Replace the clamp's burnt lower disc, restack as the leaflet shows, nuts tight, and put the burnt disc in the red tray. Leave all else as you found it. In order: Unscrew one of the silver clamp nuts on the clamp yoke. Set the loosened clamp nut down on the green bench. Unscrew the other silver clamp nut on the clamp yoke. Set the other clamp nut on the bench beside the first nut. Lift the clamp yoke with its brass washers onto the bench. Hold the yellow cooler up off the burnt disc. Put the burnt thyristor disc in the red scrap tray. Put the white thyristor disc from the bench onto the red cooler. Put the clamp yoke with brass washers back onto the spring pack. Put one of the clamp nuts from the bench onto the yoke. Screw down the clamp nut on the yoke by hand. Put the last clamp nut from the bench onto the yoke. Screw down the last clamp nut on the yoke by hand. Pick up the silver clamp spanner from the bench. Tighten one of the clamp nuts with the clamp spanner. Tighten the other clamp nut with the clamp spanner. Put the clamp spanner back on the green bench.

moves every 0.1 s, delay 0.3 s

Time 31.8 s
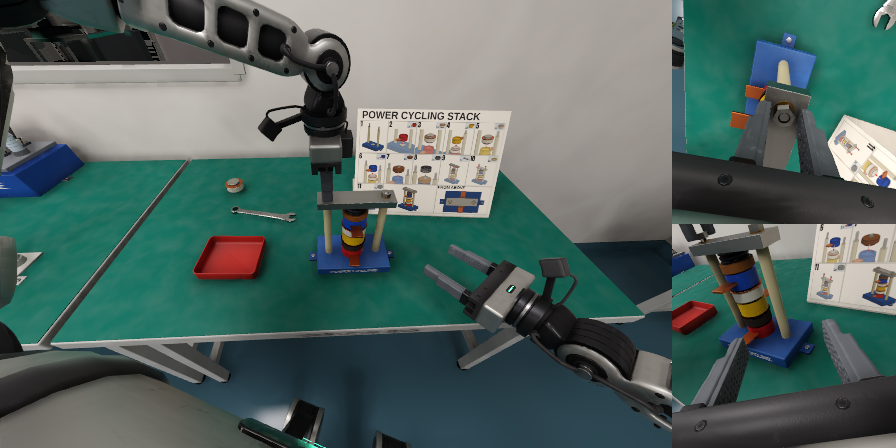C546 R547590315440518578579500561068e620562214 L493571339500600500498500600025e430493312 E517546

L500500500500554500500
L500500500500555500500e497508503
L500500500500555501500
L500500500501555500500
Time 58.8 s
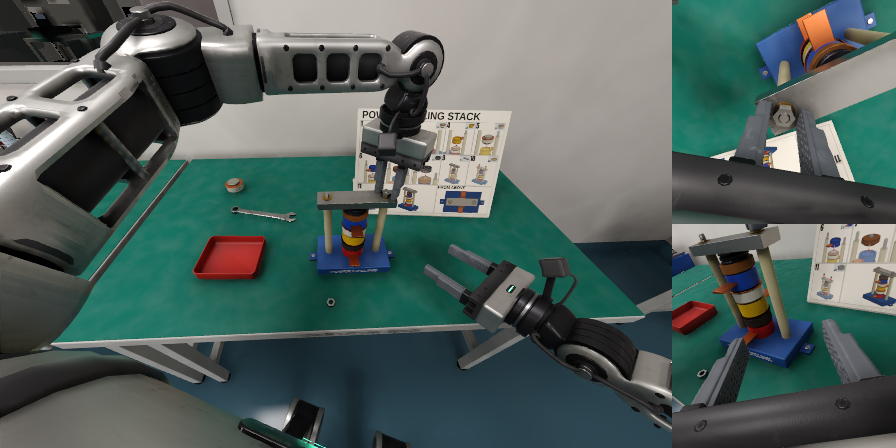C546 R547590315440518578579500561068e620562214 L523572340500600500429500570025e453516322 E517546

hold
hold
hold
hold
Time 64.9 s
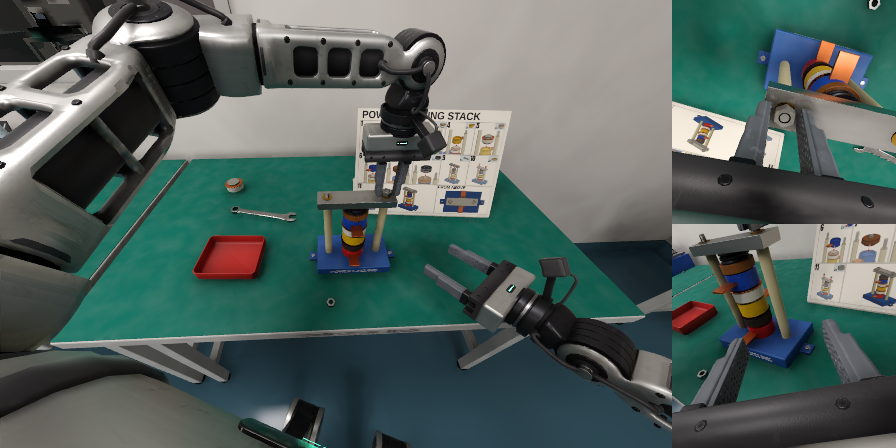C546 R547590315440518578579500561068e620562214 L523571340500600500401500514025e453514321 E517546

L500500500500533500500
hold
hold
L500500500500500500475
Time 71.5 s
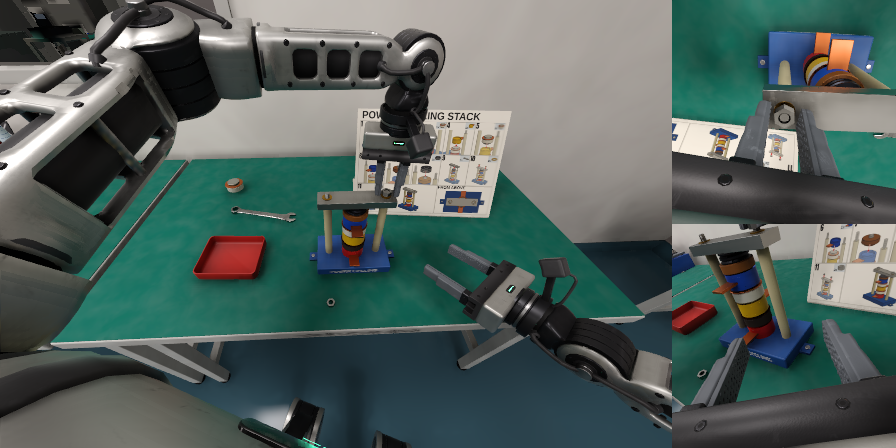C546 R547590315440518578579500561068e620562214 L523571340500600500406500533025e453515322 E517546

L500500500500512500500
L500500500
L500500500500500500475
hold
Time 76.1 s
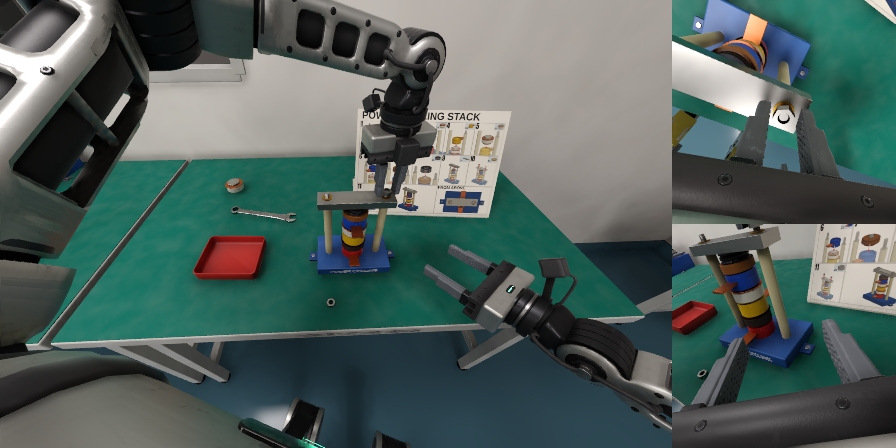C546 R547590315440518578579500561068e620562214 L523571340500600500600500504025e456501317 E517546

L500500500501554500500
L500500500501554500500
L500500500500555500500e499505502
L500500500500555501500
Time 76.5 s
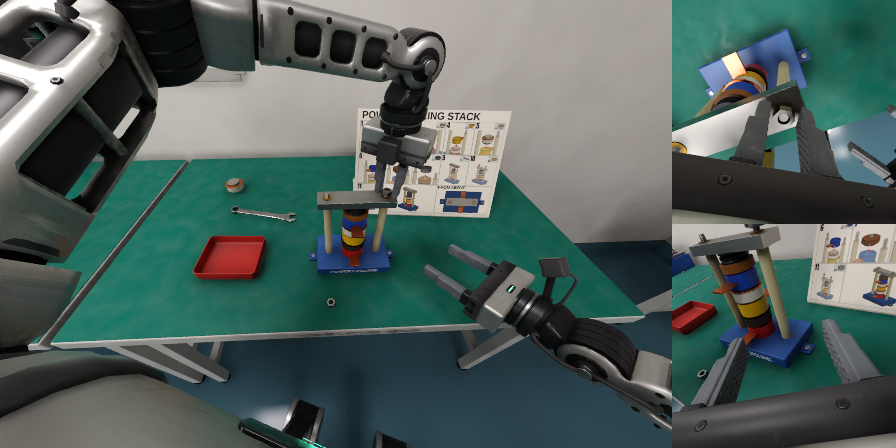C546 R547590315440518578579500561068e620562214 L523571341500600500572500431025e455506319 E517546

L500500500500554500500
L500500500500554500500
L499500500500555500500
L500500500500555500500
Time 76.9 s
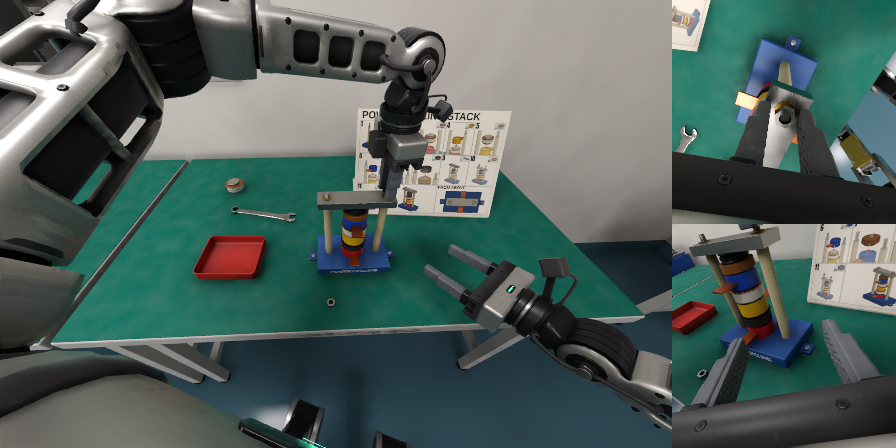C546 R547590315440518578579500561068e620562214 L523571340500600500500500400025e454509320 E517546

L500500500500554500500
L500500500500554500500
L500500500500555500500e500504501
L500501500501555501500
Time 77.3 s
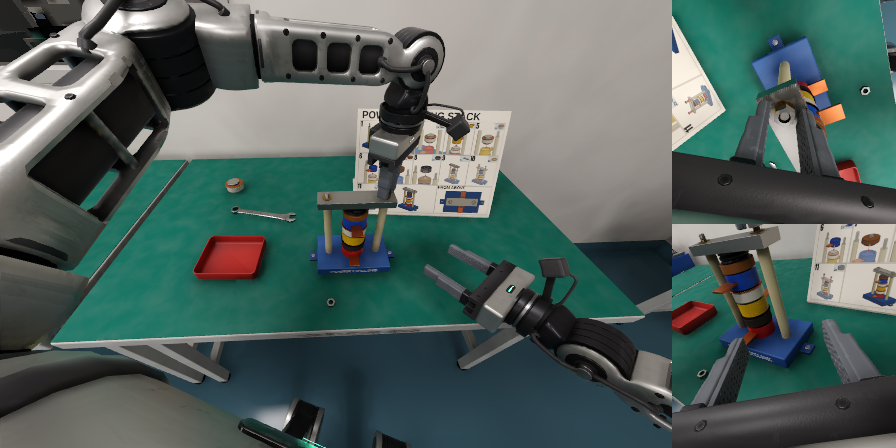C546 R547590315440518578579500561068e620562214 L523571340500600500428500430025e453512321 E517546

L500500500501554500500
L501500499500554500500
L500500500500555500500
L500500500500551501500
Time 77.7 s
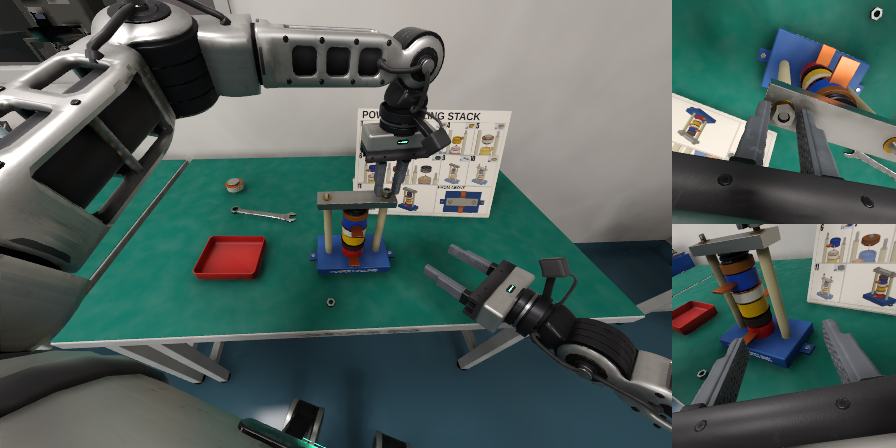C546 R547590315440518578579500561068e620562214 L523571340500600500400500504025e453514321 E517546

L500500500500532501500
L500500500500512500500
hold
L500500500500500500475
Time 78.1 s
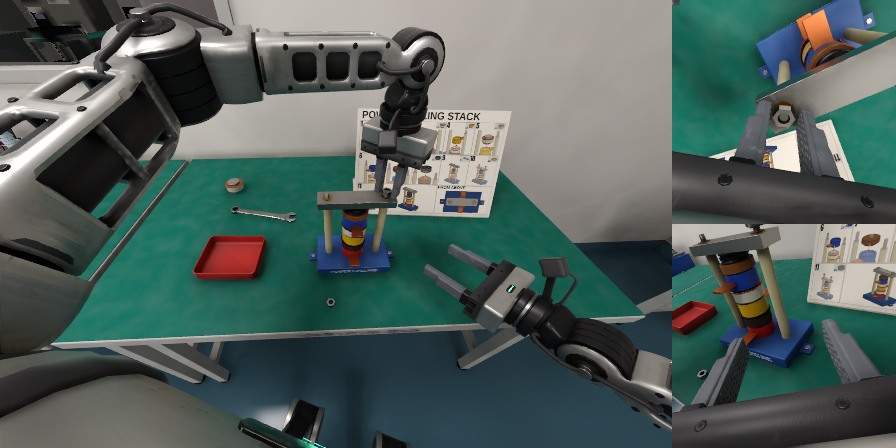C546 R547590315440518578579500561068e620562214 L523571340500600500429500570025e453516322 E517546

hold
L500500500
hold
hold
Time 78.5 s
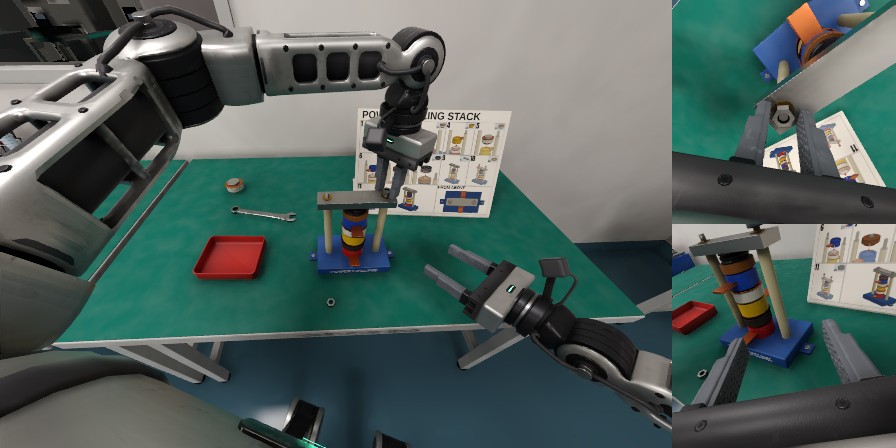C546 R547590315440518578579500561068e620562214 L523571340500600500432500574025e453516322 E517546

hold
hold
hold
hold
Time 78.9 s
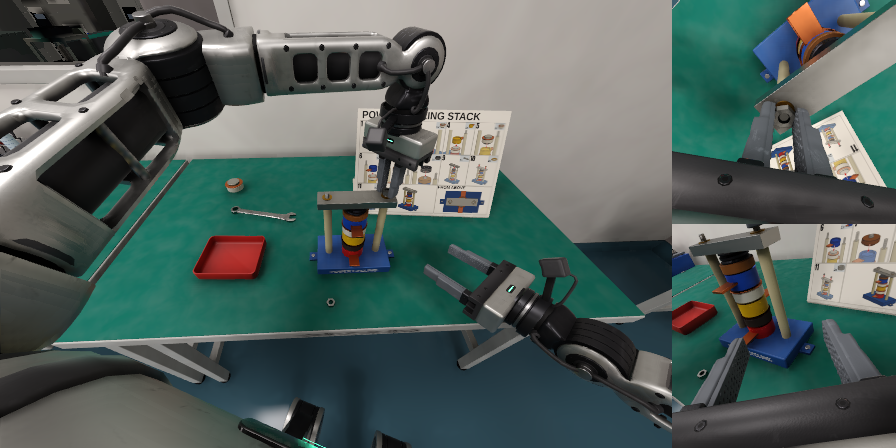C546 R547590315440518578579500561068e620562214 L523571340500600500432500574017e453516322 E517546

hold
L500500500500477500500e501495499
L500500500500455500500
L500500500500446500500
L500500500500445500500
L500500500500444500500e500493498
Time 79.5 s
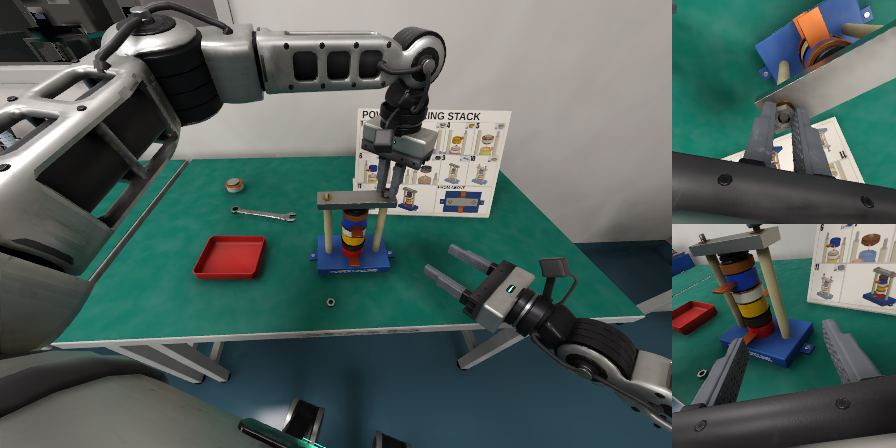C546 R547590315440518578579500561068e620562214 L523571340500600500412500548016e453515322 E517546

L500500500500445500500
L500500500500445500500
L500500500500445499500
L500500500500445499500
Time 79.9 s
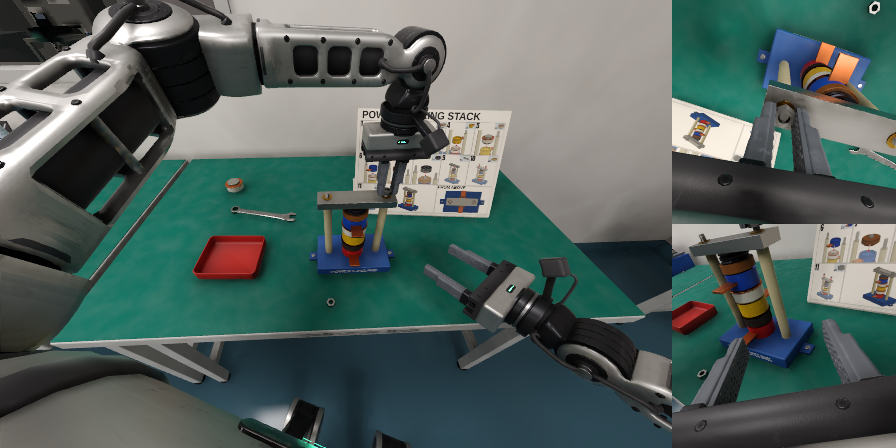C546 R547590315440518578579500561068e620562214 L523570340499600500405499470016e453512321 E517546

L500500500500445500500e501491497
L500500500500444500500
L500500500500444500500
L500500500500445500500
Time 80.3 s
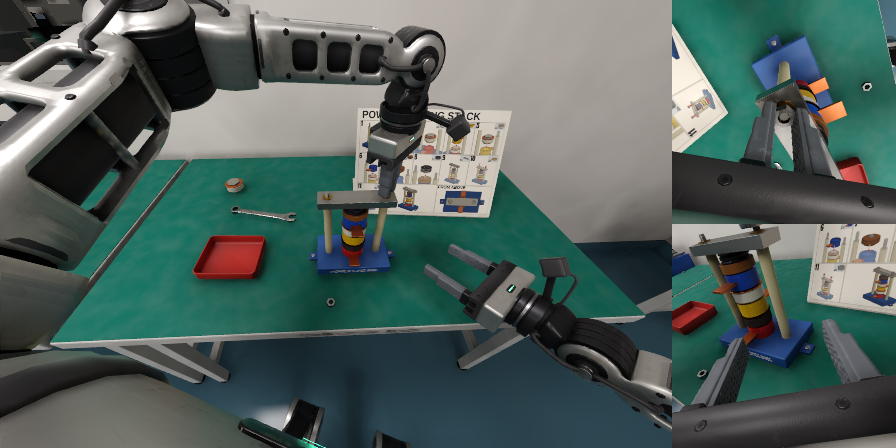C546 R547590315440518578579500561068e620562214 L523570340500600500456500410016e454510320 E517546

L500500500500445500500
L500500500500445500500
L500500500500445500500e503489496
L500500500500445500500
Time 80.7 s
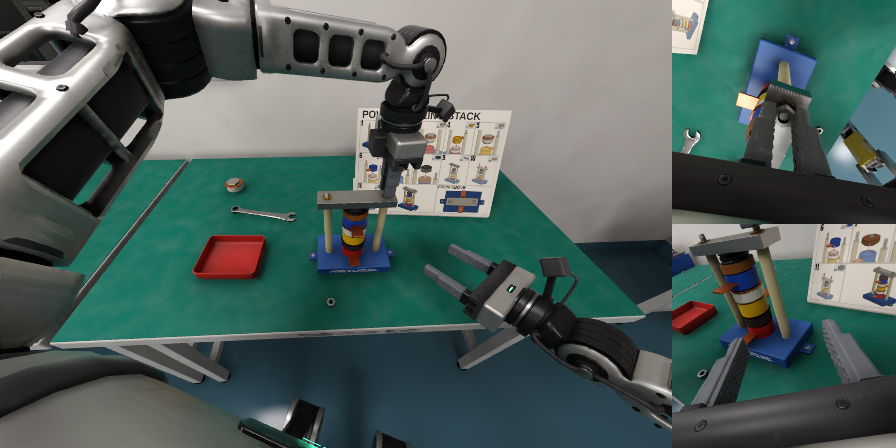C546 R547590315440518578579500561068e620562214 L523570340500600500536500407016e454507319 E517546

L500500500500445500500
L500500501500444500500
L500500501500444500500
L500500501500445500500
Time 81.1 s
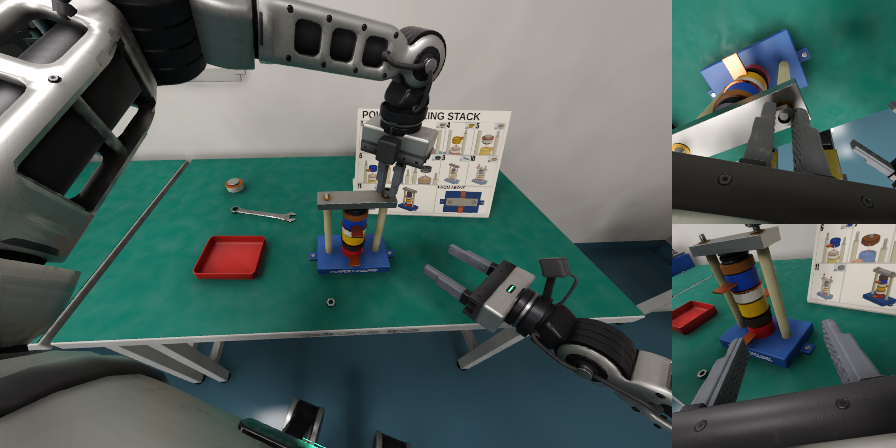C546 R547590315440518578579500561068e620562214 L523570340500600500592500462016e455503318 E517546

L500500500500445500500e505488494
L500500500500445500500
L500499500500449500500
L500495500500467500500
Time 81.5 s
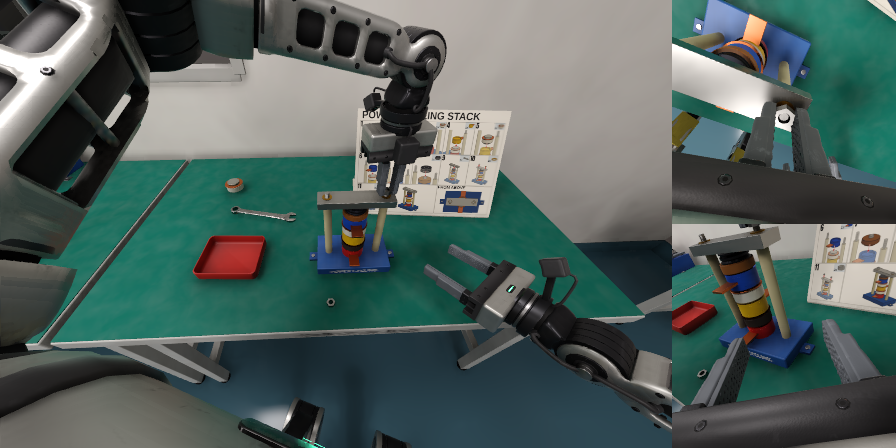C546 R547590315440518578579500561068e620562214 L523570340500600500591500542016e457499316 E517546

L500490500
L500487500
L500487500
L500492500500500500500
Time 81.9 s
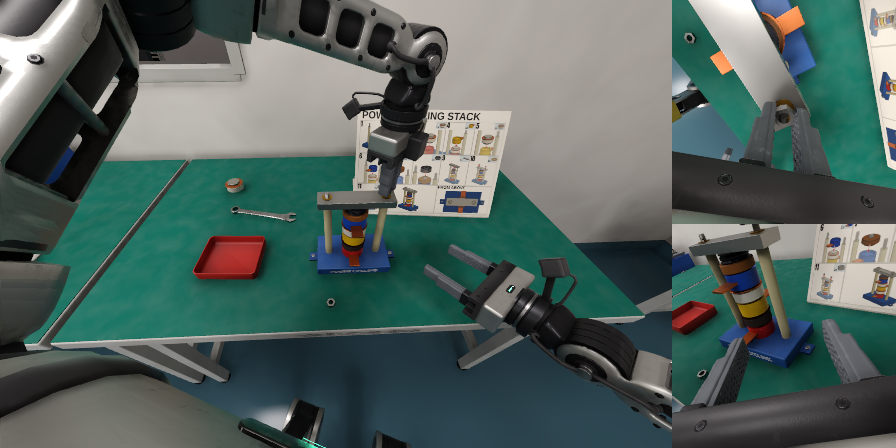C546 R547590315440518578579500561068e620562214 L523569340500600500560500580016e458496314 E517546

hold
hold
hold
L500497490500509500500
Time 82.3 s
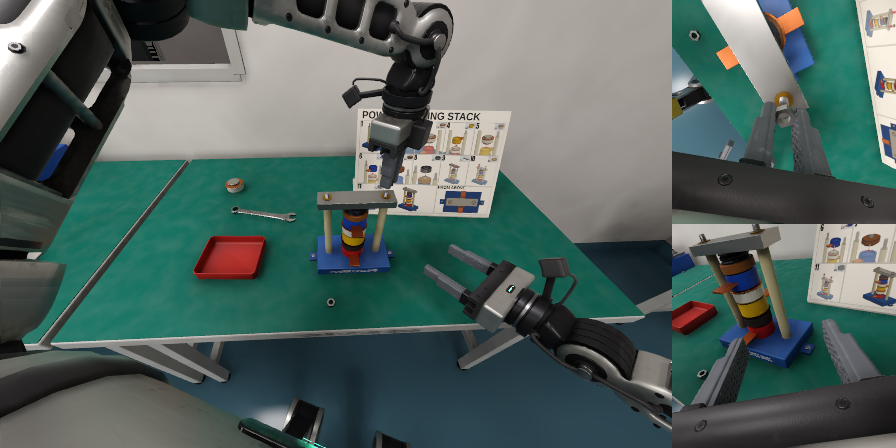C546 R547590315440518578579500561068e620562214 L523565340500600500560500580016e458494313 E517546

L501493478500519500500
L500486461500532500500
L498484448500542500500
L494487446500545500500
L491492449500544500500
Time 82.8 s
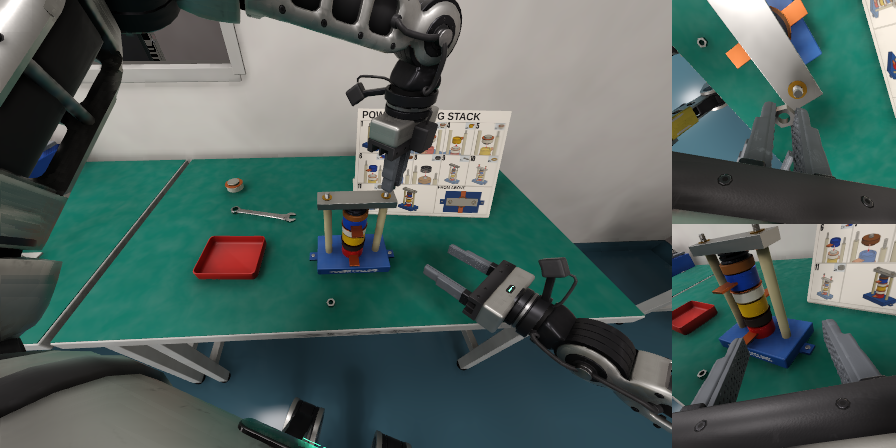C546 R547590315440518578579500561068e620562214 L523562331500600500579500561016e455492312 E517546

L487495449499546501500
L483499447499550501500e487497498
L482508451500552500500
L483517459500552500500
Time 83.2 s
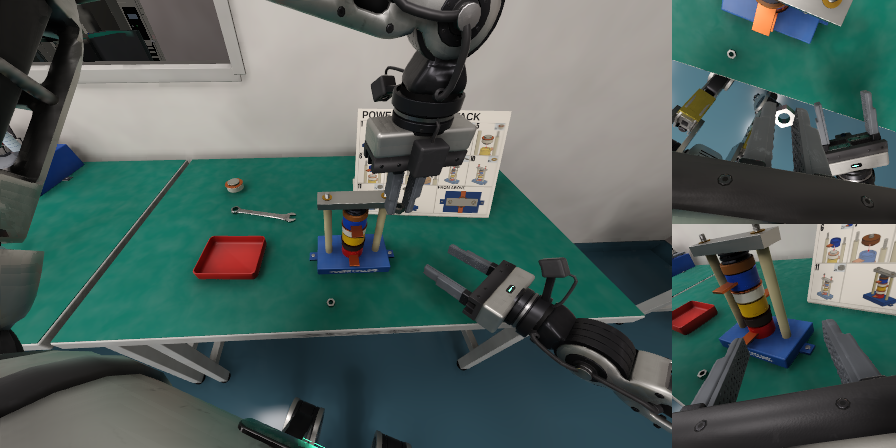C546 R547590315440518578579500561068e620562214 L519558309500600501600500498016e449488310 E517546

L486527473499551501500
L490534485499550501500
L493539496500551500500
L495543503500551500500e502530515
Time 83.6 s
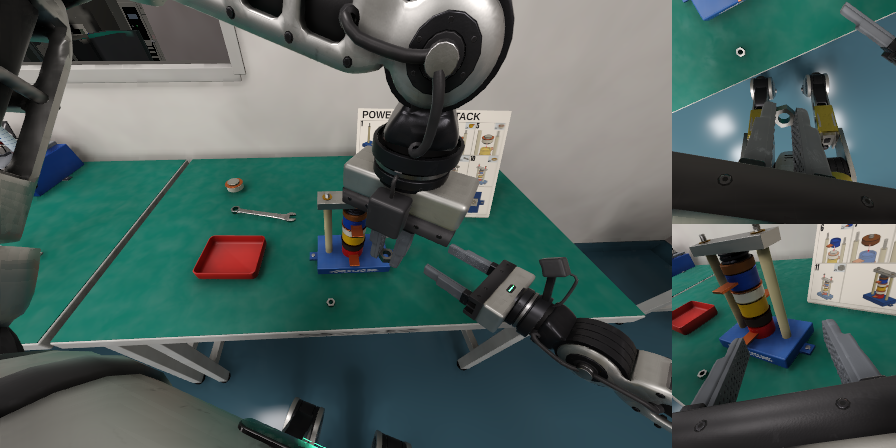C546 R547590315440518578579500561068e620562214 L513564292500600501571501429016e446492313 E517546

L497549510500551500500e502532514
L499553515500551500500e502535513
L499555518500550500500e502536511
L499555519500549499500e502533508
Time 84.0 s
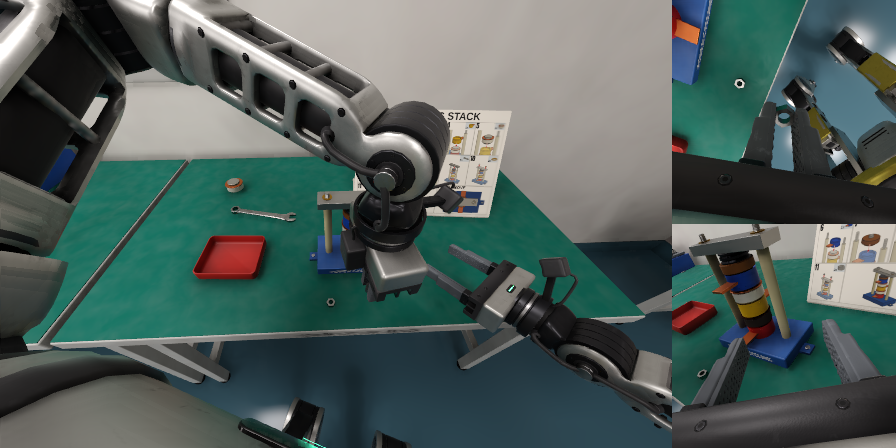C546 R547590315440518578579500561068e620562214 L510583292500600500503500400016e447505319 E517546

L499553518501548499500
L499550516501544500500
L500542512501530500500
L500533507500516500500
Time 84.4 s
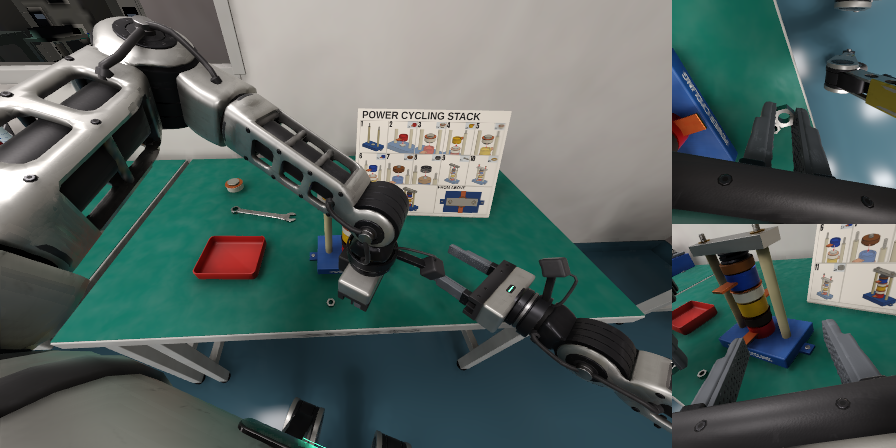C546 R547590315440518578579500561068e620562214 L510606300500600500436500423016e449520323 E517546

L500522503
L500513501500502499500
L500506500
L500502500500500500515
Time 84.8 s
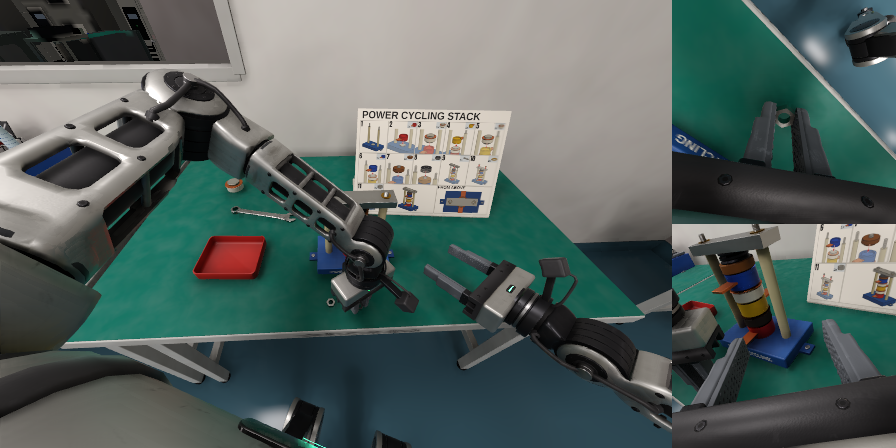C546 R547590315440518578579500561068e620562214 L510621303500600499416499445016e451529323 E517546

hold
hold
hold
hold
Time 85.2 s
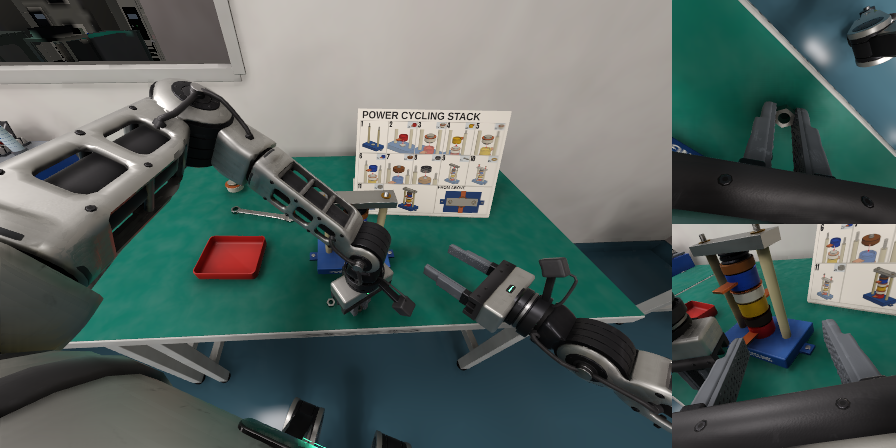C546 R547590315440518578579500561068e620562214 L510623303500600500416500446031e451530323 E517546

hold
L500488500
L500474499500499500504
L500459495500493500500
L500449490500487500509e492466497
L500440487500483500500
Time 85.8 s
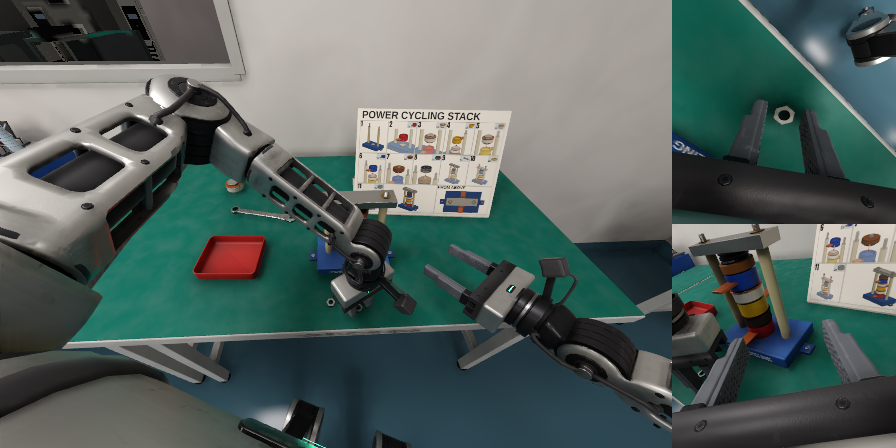C546 R547590315440518578579500561068e620562214 L510618303500600500416500445033e450527323 E517546

L501436486500480501507
L500435490500477501500
L500436499500475500505
L499445519499472500500
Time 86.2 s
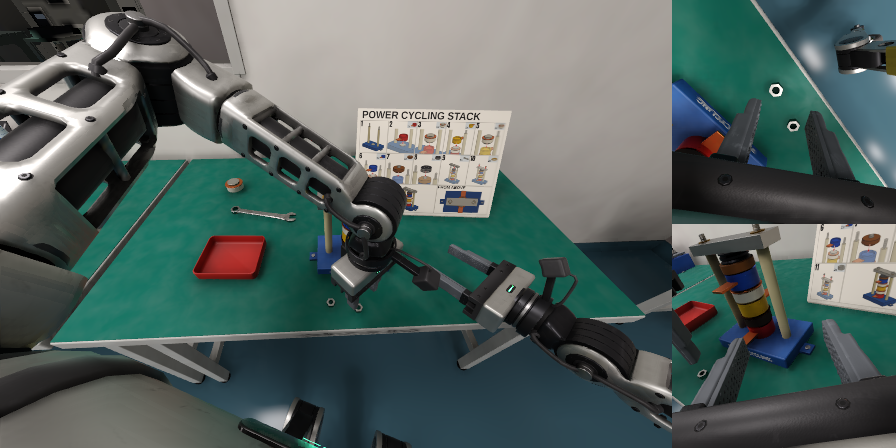C546 R547590315440518578579500561068e620562214 L510593298500600500431500427049e446512321 E517546

L499457539499470500500e482481491
L498475555499473500500
L497489564500476500504
L496499567500478501500
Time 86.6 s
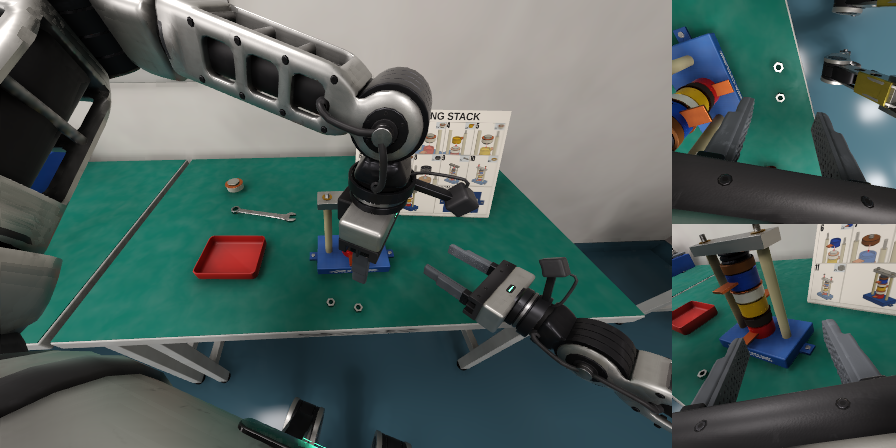C546 R547590315440518578579500561068e620562214 L509570305500600500465500406054e439501317 E517546

L497504564500480501500
L498514547500486500500
L499522528501492500500
L500522512
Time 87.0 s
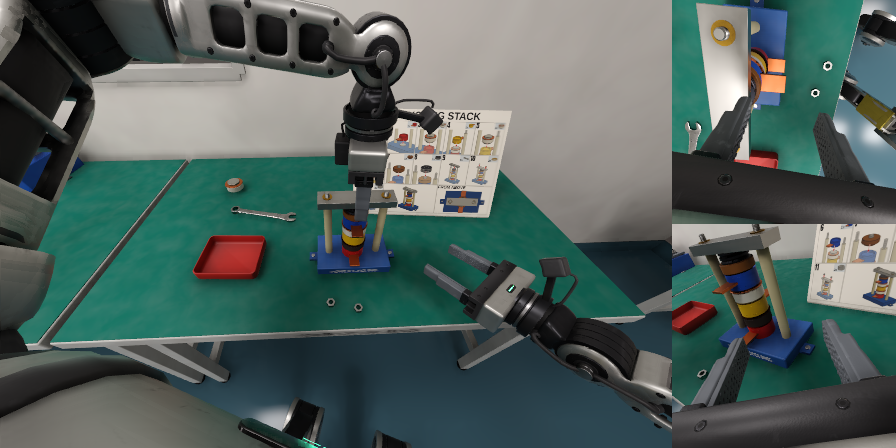C546 R547590315440518578579500561068e620562214 L508567332500600499498499400058e438504318 E517546

L500516504e502505502
L500509501e501500500
L500504500500500500460
L500500499500500500460
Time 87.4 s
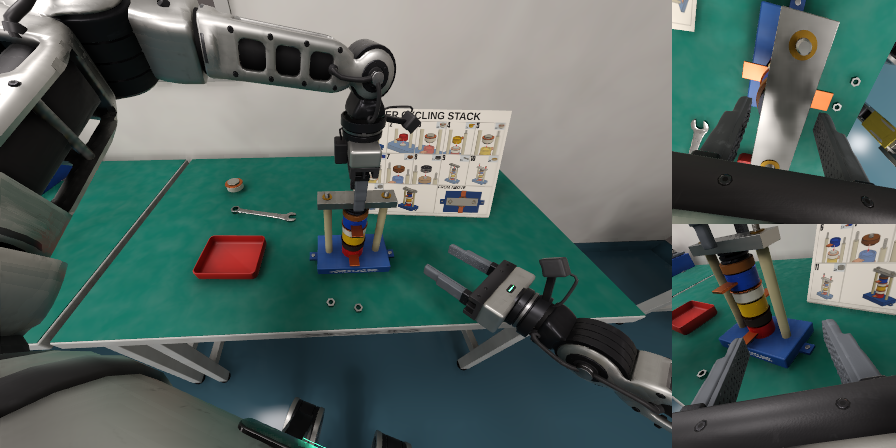C546 R547590315440518578579500561068e620562214 L508575340500600500505500400058e439508320 E517546

L500499500500500500460
L500500500500500500490
L500499500500500500490
L500500500500500500490
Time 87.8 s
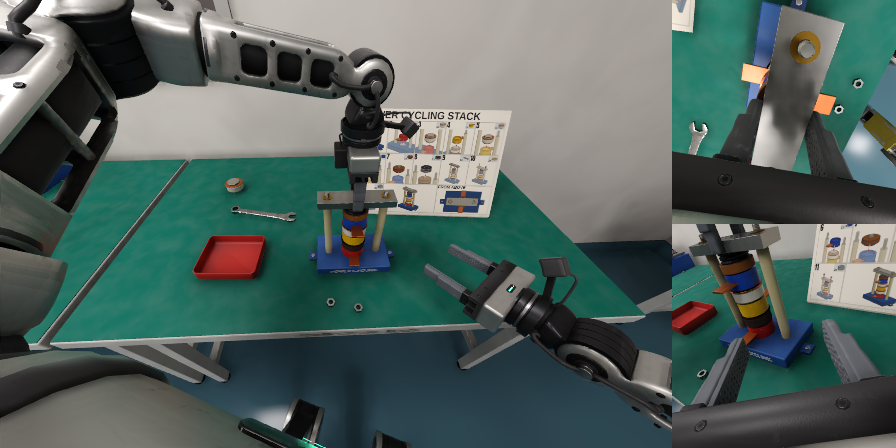C546 R547590315440518578579500561068e620562214 L508576340500600500505500400040e440508320 E517546

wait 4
L500496500
L500492500
L500486500
L501481500
L500477500
L500479500
L500484500
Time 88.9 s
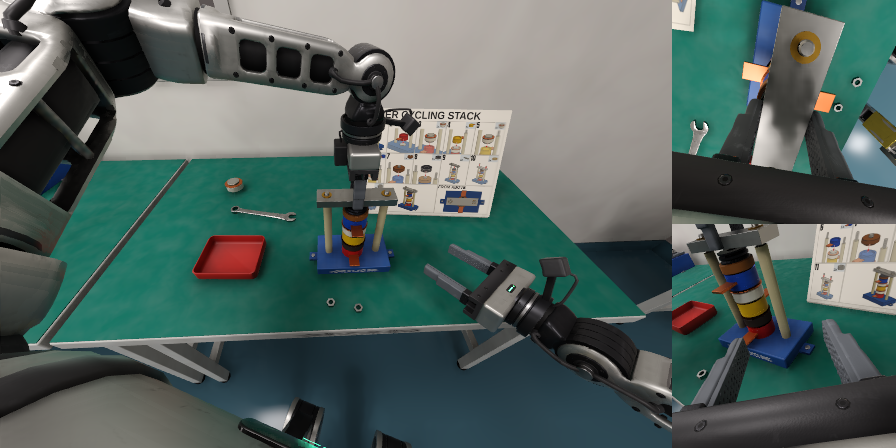C546 R547590315440518578579500561068e620562214 L508573339500600499505499400040e439506319 E517546

L501489499
L500493499
hold
hold
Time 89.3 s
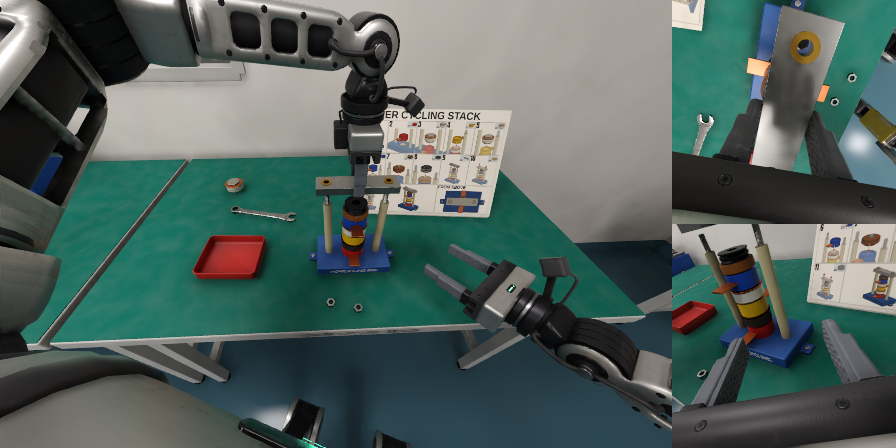C546 R547590315440518578579500561068e620562214 L508566340500600499505499400040e439504318 E517546

hold
L500492500501502500500
L499486499501505500500
L494482497500507500500
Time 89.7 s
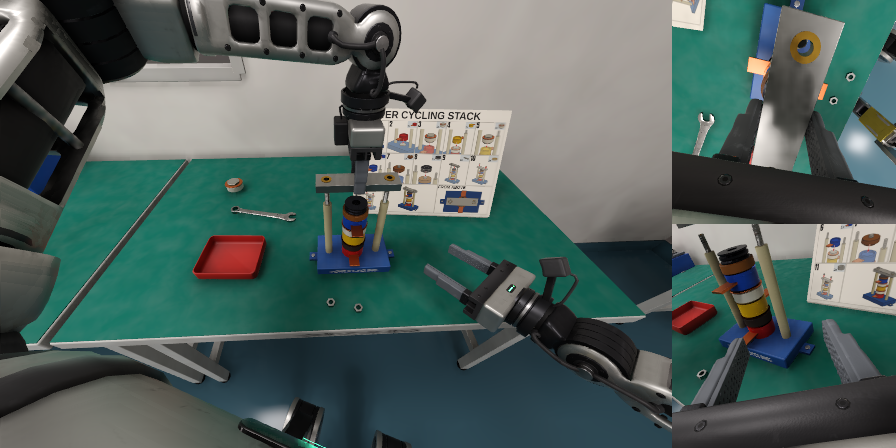C546 R547590315440518578579500561068e620562214 L508565339500600499505499400040e439503318 E517546

L487483494500508500500
L478487491500512500500
L471491489500516500500
L464494486500520500500
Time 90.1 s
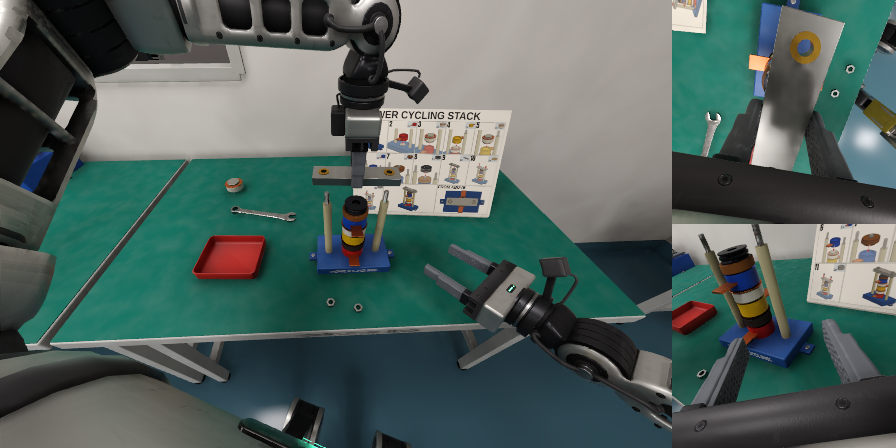C546 R547590315440518578579500561068e620562214 L505560338500600500496500400040e436502317 E517546

L458496483500522500500e457503488
L455501482500523500500e455507485
L456507482500523500500e457512484
L461518484499524501500e463517486
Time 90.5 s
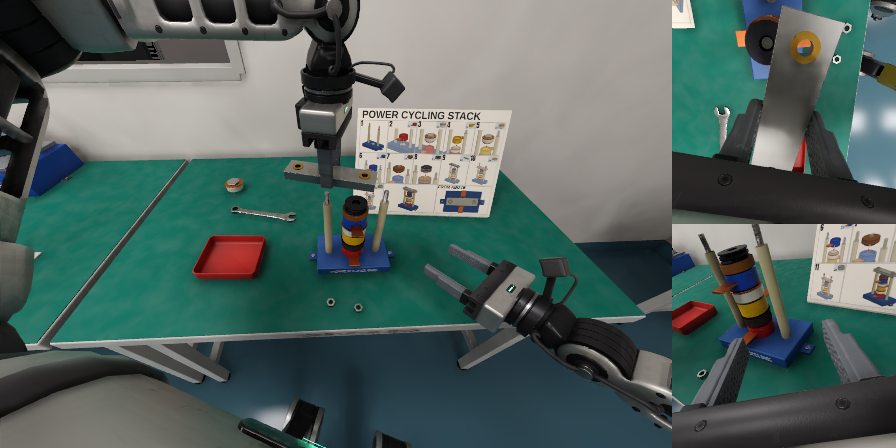C546 R547590315440518578579500561068e620561214 L490558333500600500468500405040e420503313 E517546

L468526487499525501500e470519488
L477535490500526501500e477519491
L484539493500526500500
L490543496500525500500
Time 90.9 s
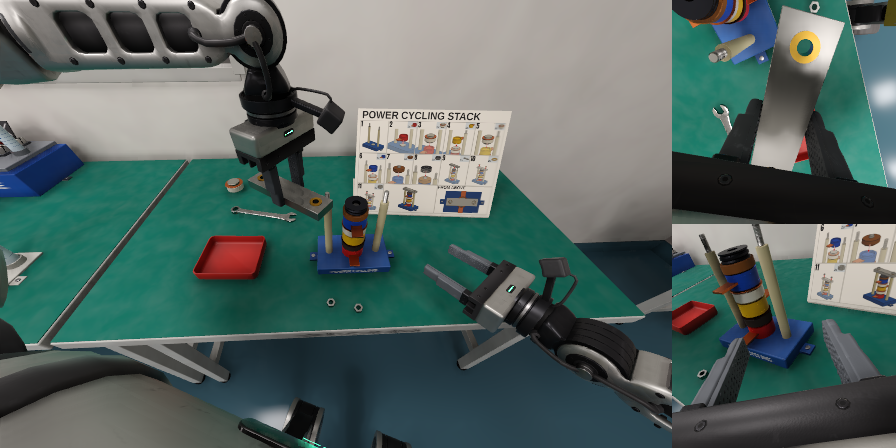C546 R547590315440518578579500561068e620562214 L474566326500600500436500423040e404510307 E517546

L494545498500523500500
L498546498500522501500
L500546499500521500500e507514507
L500547500500520500500
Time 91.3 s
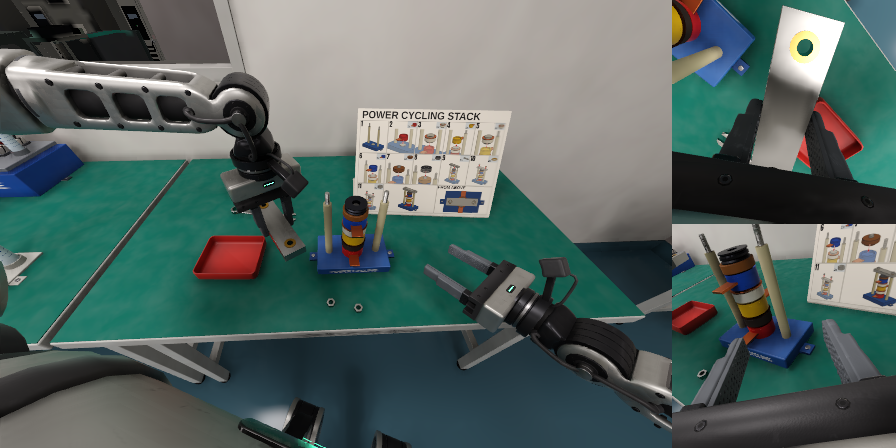C546 R547590315440518578579500561068e620562214 L469585324500600500413500451040e399518306 E517546

L500545500500520500500
L500542499500518500500
L501537499500515500500
L500529500500509500500
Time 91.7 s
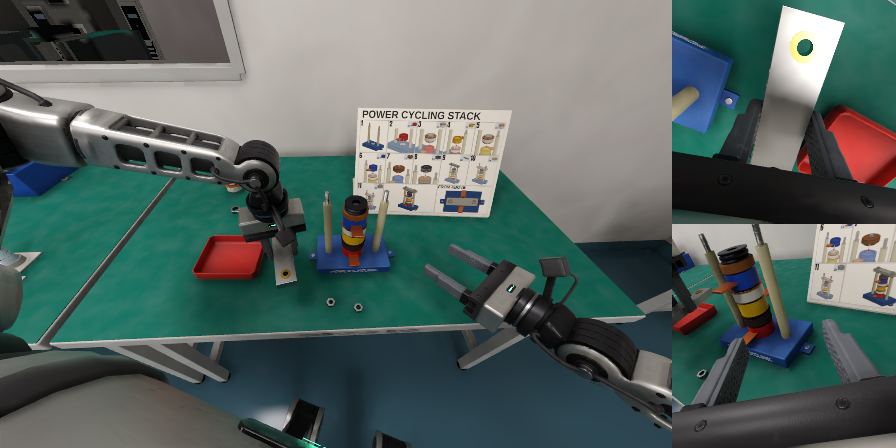C546 R547590315440518578579500561068e620562214 L468606324500600500402500480040e402526309 E517546

L500521500
L500512500
L500506500
hold
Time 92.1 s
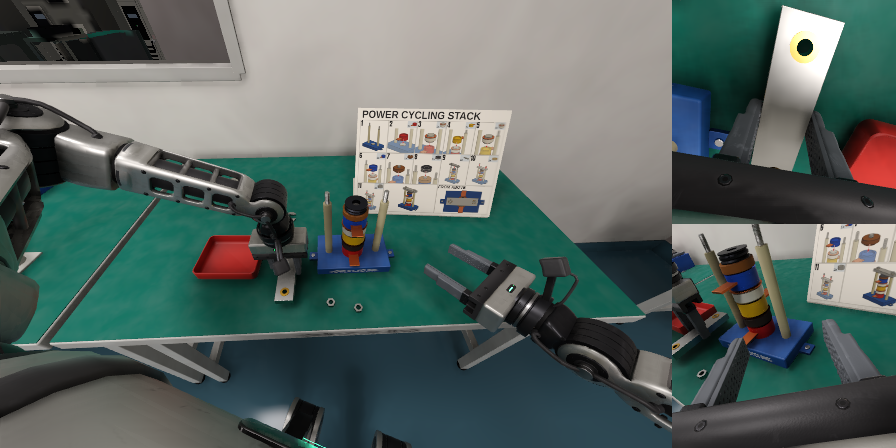C546 R547590315440518578579500561068e620562214 L468620324500600500400500495040e405532312 E517546

L500501499500500500514
hold
L500500499
hold
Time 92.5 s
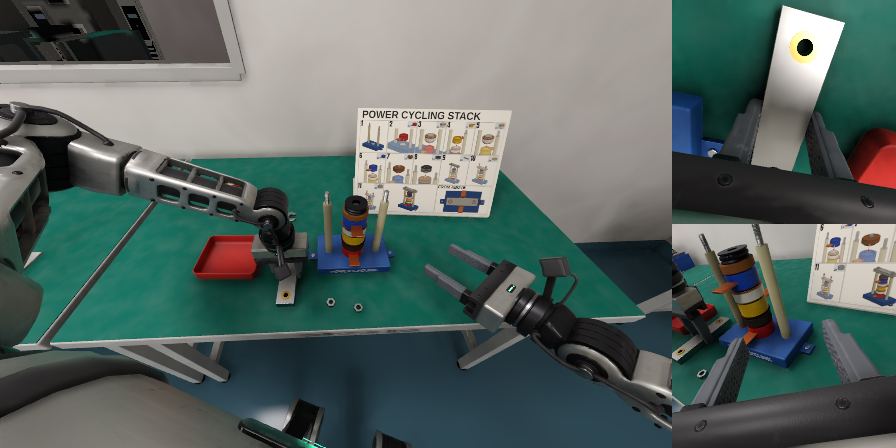C546 R547590315440518578579500561068e620562214 L468622324500600500400500495048e406533312 E517546

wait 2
R492495497502498509500 L500488500
R484490493505497520500 L500474500500500500510e495486497
R476485489506497529500 L500459501e491480494
R467483486505498535500 L500451500500500500513e490479492
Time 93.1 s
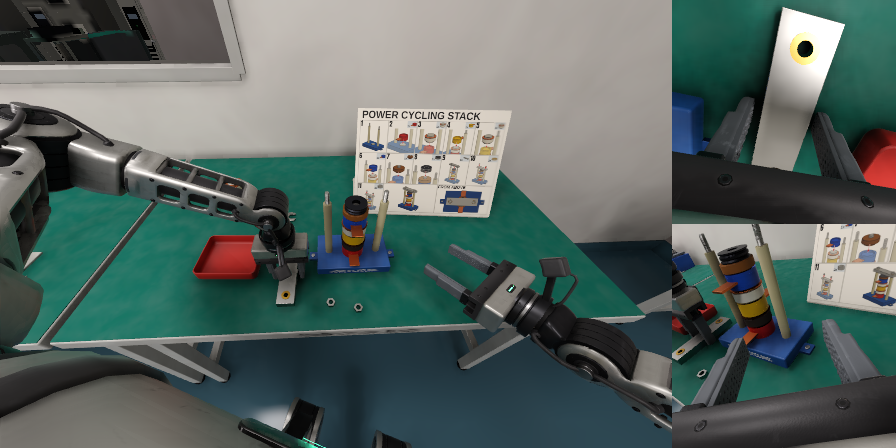C546 R547590315439517578579501561068e620561215 L468622324500600500400500495054e406532312 E517546

R460488492500502537500 L500455500e490482492
R458495501494506533500 L499466499e494486494
R465504510489509520500 L500482500
R475511514487510506500 L500494500
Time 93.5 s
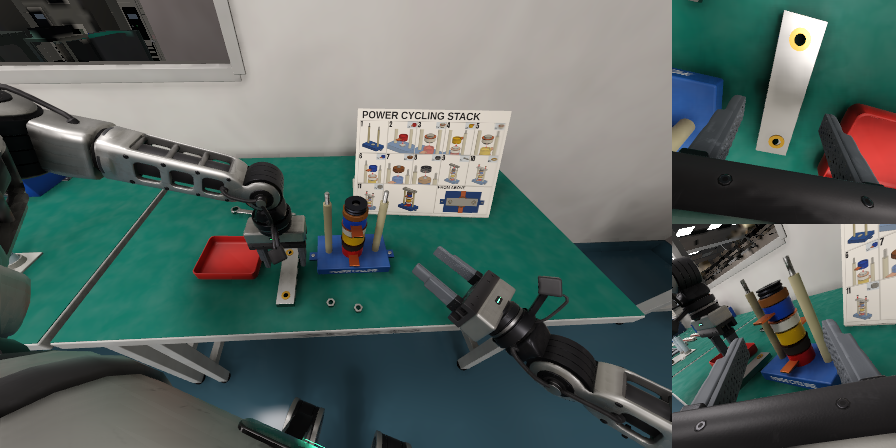C546 R535584310437483576570530565068e614572219 L468604324500600500400500495069e401524309 E517546

R483513513489508497500
R487511511492506493500
R489510511494506490500
R489513513494507487500
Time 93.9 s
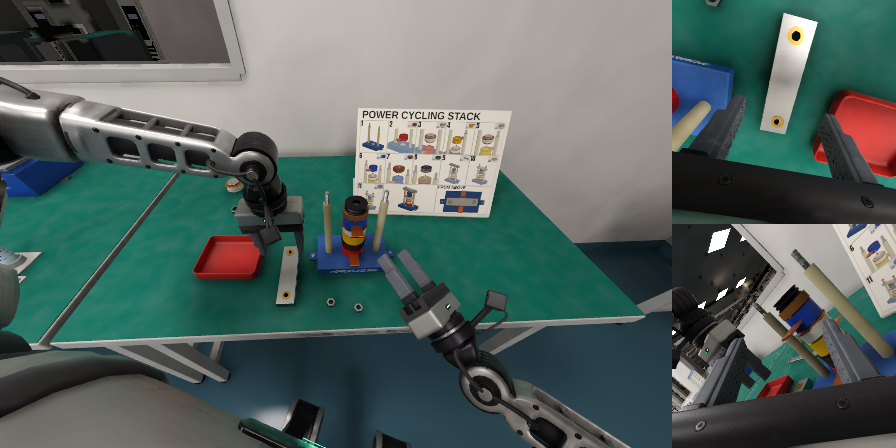C546 R521586314452482586567556549068e597590216 L468597324500600500400500495069e401522308 E517546

R486518517493510479500
R484521520493512471500
R485521521495514464500
R488518522498514464500
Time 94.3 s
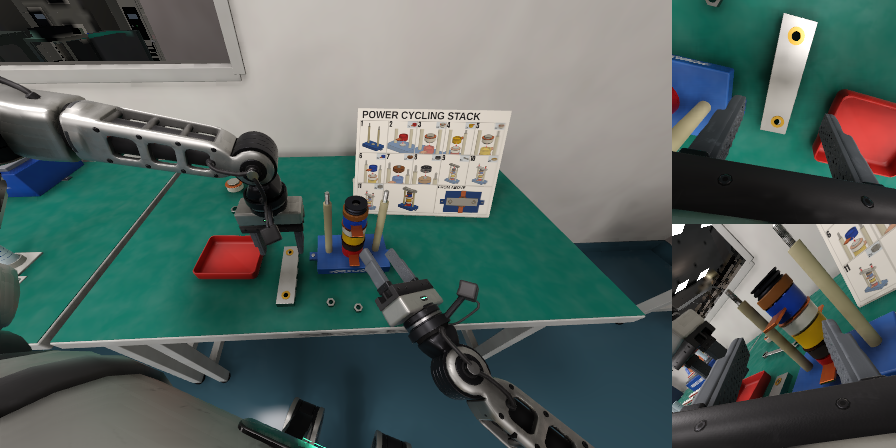C546 R516591319460497592580548536068e592593224 L468597324500600500400500495069e401522308 E517546

R490512525499509476500
R492508529500504489500
R494505529500501497500
R496502527
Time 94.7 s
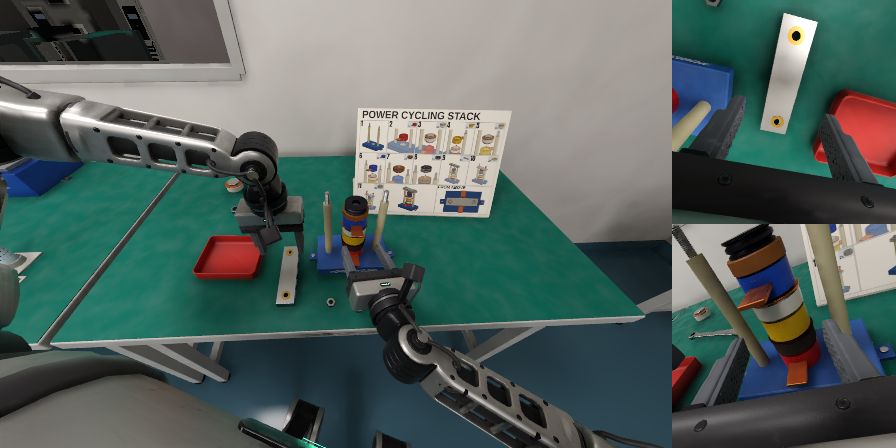C546 R510599329482516597598505517068e581594241 L468597324500600500400500495069e401522308 E517546

R497500520
R498500513
R499500506
R500500502500500500460
